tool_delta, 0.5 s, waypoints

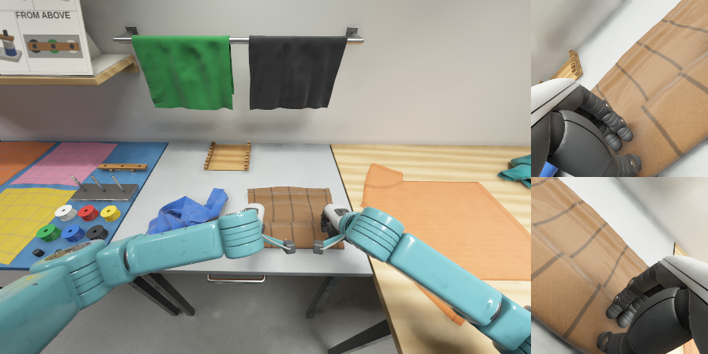R 167 500 283, 0 100 2, 1 -2 100, 17, tips 15 31 124, 21 62 125, 4 63 125. L -24 500 286, 0 100 2, -1 2 -100, 16, tips 15 -32 124, 21 -63 126, 4 -63 125. Base. Head 0 45. Camera 1290, 0 71 71, 100 0 0

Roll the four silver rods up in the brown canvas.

R500490496501501500510t499494501i500506500m500504500 L500510496500500500513t499509500i500496499m500496500 E500500
